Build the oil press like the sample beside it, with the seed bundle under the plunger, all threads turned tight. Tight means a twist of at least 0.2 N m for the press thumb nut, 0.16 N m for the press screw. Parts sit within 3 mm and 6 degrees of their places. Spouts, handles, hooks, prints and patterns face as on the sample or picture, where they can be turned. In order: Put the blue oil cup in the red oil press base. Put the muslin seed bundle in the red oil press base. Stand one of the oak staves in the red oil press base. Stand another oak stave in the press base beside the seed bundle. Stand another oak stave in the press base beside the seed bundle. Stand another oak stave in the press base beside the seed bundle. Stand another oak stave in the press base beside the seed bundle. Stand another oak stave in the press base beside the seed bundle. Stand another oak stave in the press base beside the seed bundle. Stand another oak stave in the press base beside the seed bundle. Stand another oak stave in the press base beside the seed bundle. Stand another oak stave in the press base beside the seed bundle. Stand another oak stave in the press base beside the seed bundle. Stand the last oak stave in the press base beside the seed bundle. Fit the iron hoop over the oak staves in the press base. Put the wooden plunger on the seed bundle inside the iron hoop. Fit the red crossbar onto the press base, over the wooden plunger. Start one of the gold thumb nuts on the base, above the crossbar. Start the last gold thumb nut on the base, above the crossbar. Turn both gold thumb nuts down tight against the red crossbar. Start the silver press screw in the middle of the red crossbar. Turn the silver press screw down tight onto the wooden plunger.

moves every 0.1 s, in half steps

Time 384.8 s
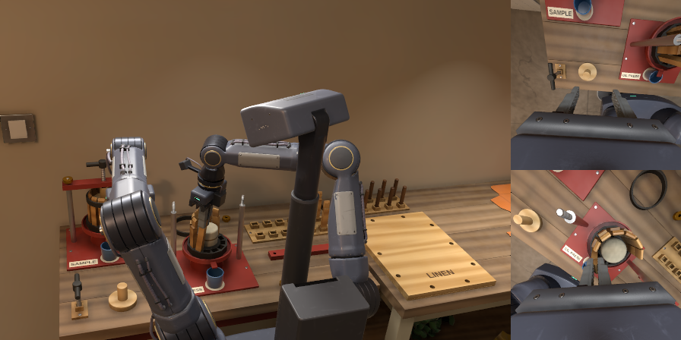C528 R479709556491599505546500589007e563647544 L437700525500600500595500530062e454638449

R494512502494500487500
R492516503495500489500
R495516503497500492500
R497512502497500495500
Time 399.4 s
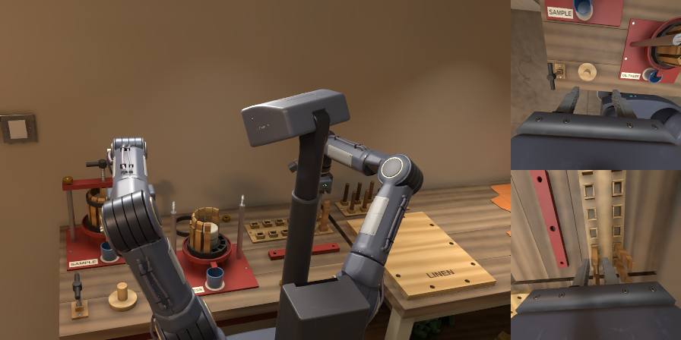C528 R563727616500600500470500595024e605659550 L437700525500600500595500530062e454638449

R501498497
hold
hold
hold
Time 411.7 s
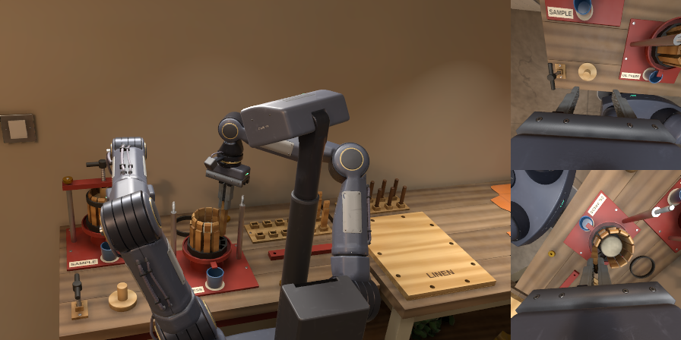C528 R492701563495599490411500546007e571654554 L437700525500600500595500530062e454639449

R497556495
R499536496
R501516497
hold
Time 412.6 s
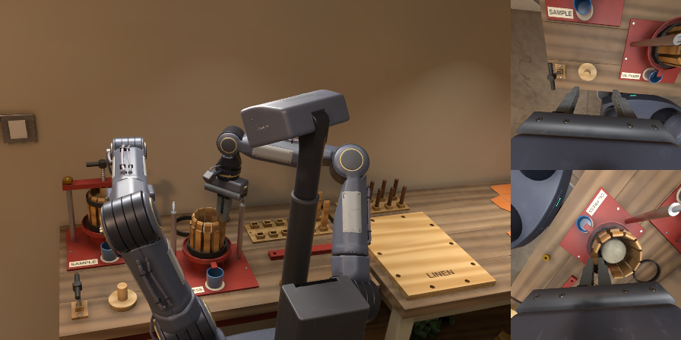C528 R492709563495599490411500546007e572656555 L437700525500600500595500530062e454639449

R505502504
R506500505
R505500504
R502504499505500497500
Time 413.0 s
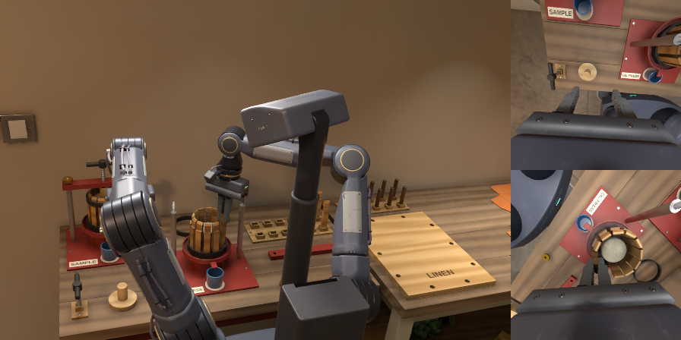C528 R492709563495599490411500546007e573656556 L437700525500600500595500530062e454639449

R498508494511500495500
R498512489513500494500
R497512488511500495500
R498514489509500496500
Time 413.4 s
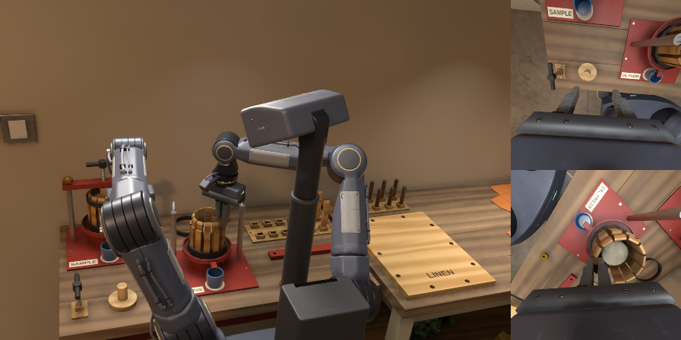C528 R491711562499600497411500546007e570655554 L437700525500600500595500530062e454639449

R497514492506500498500
R499508496502500499500
hold
hold
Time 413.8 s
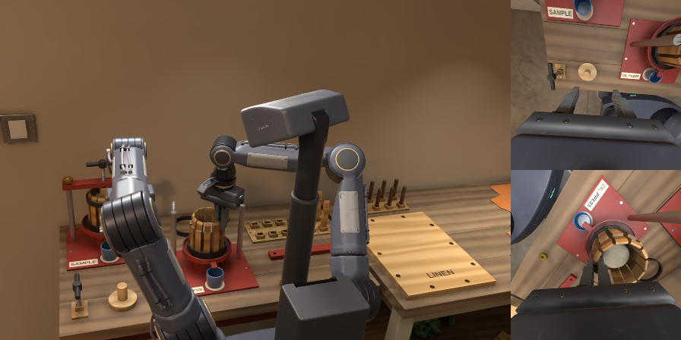C528 R491713561500600500411500546007e569654554 L437700525500600500596500530062e454639449

R502500496500500500510
hold
hold
hold
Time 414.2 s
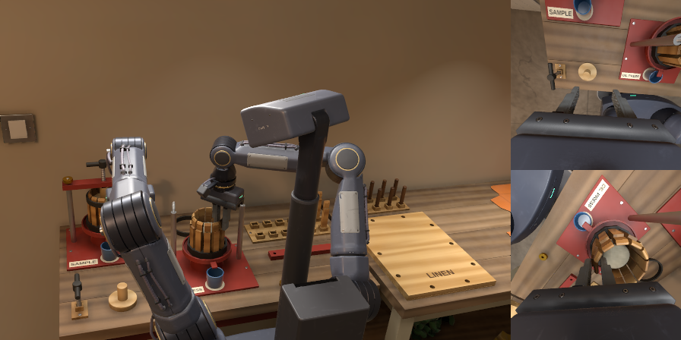C528 R491713561500600501411500546017e569654554 L437700525500600500595500530062e454639449

R502498499
hold
R502486499
R502466499
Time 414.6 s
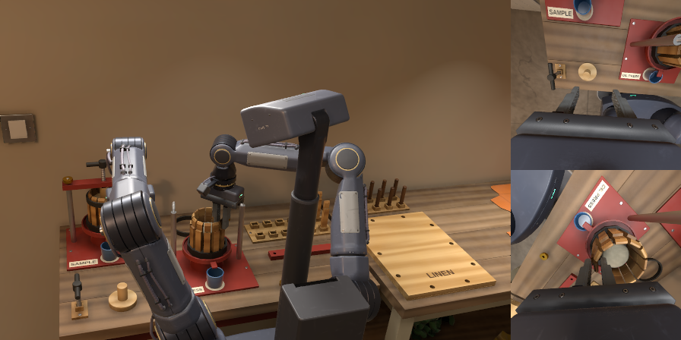C528 R491712561500600500411500546017e569654554 L437700525500600500595500530062e454639449

R504442499
R509424503
R527418518500504500507
R554430536500512500500
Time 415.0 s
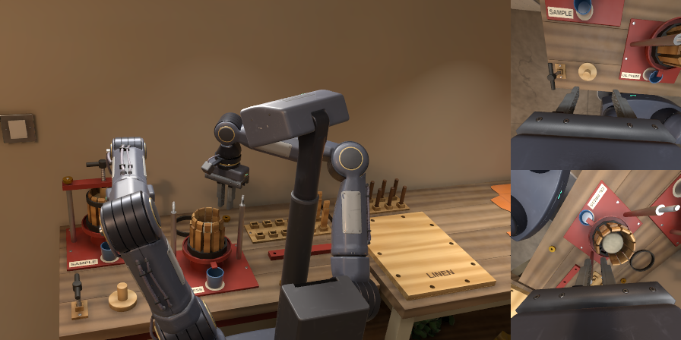C528 R495696564500600500412500548017e570651550 L437700525500600500595500530062e454639449

R581446554500520500500
R598464566500526500500e566492486
R606478570500528500500e569494487
R608484574500528500500e562496484
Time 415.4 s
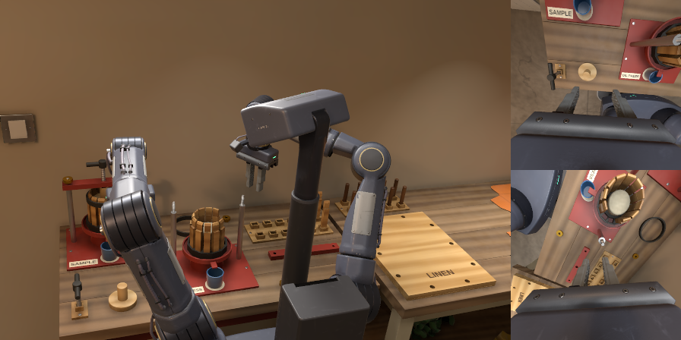C528 R513689577500600500421500562024e583649547 L437700525500600500595500530062e454638449

R607492572500528500500
R606504573502528499500
R606518573502528499500
R601530569500528500500
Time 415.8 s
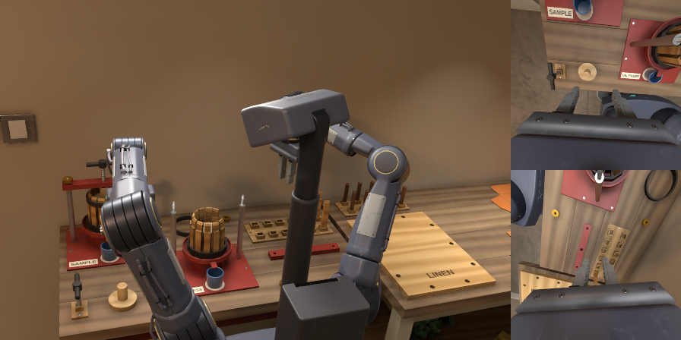C528 R538691595500600500438500579024e594649543 L437700525500600500595500530062e454638449

R601544569500528500500
R598554566502528499500
R594556564502528499500
R594558564500530500500e528524520
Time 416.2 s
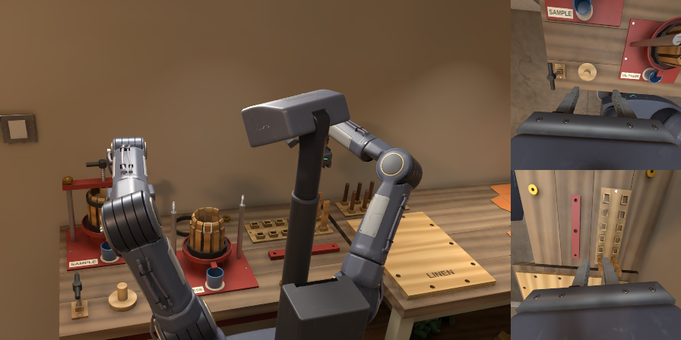C528 R560703609500600500457500590024e601651543 L437700525500600500595500530062e454638449

R587562559500526500500e526528524
R572562548502522499500e521526520
R549562532502514499500
R525564515502506499500
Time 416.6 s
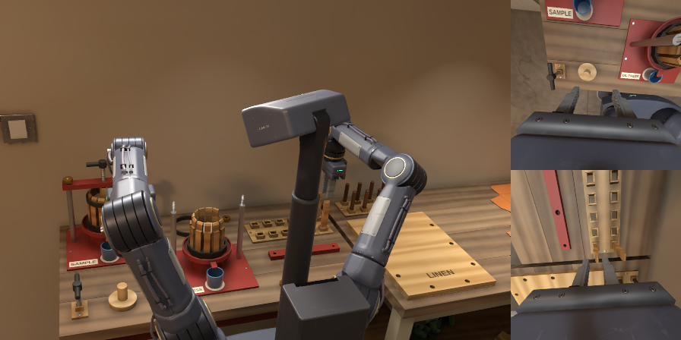C528 R573717619500600500469500595024e606657548 L437700526500600500595500530062e454639449

R508560504
R502552499
R499536498
R499514498
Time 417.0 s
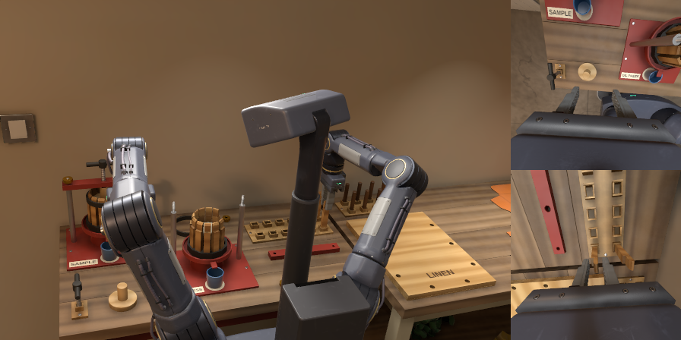C528 R574727619500600500470500595024e607659549 L437700526500600500596500530062e454639449

hold
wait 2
R501498497500500500476
hold
hold
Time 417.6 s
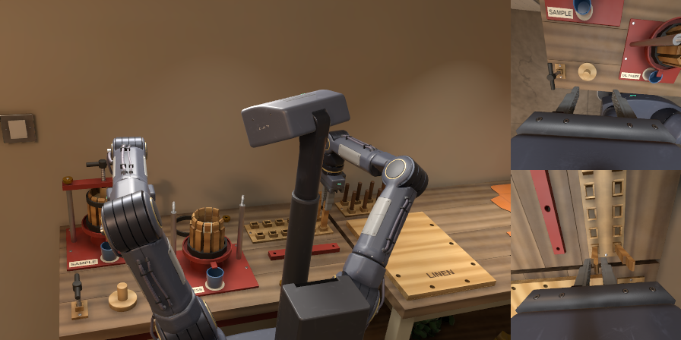C528 R574727619500600500470500595012e607659549 L437700526500600500595500530062e454639449

hold
hold
hold
R499488498
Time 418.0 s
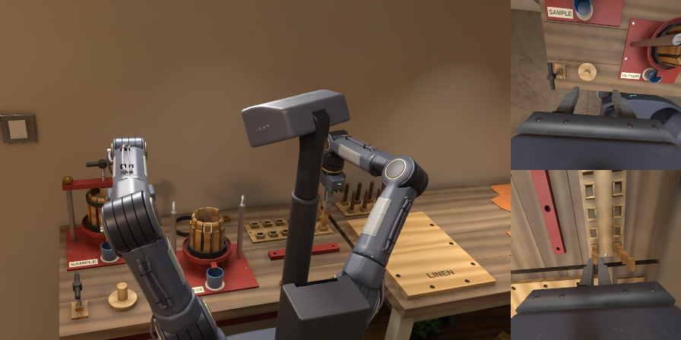C528 R574727619500600500470500595007e607659549 L437700526500600500595500530062e454639449

R499468498
R488454496500496500500
R468452493498490501500
R439458488497478499500
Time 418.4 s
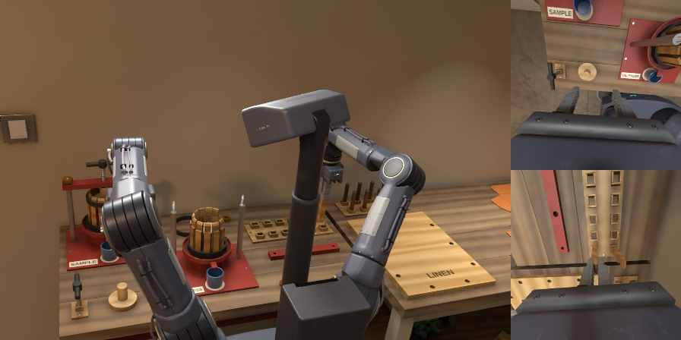C528 R569718619500600499465500594007e605658549 L437700525500600500595500530062e454639449

R407470481497466499500
R385476477497458499500
R383478478497458502500e451514538
R380478478497456502500e443518541
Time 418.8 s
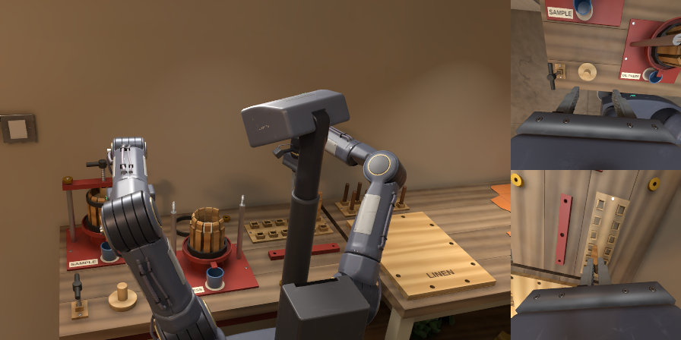C528 R547713615500600497441502581007e596659555 L437700525500600500595500530062e454638449

R383480478497456502500e434518538
R380478473497456502500e424518535
R383476466497456502500
R394476454497458502500
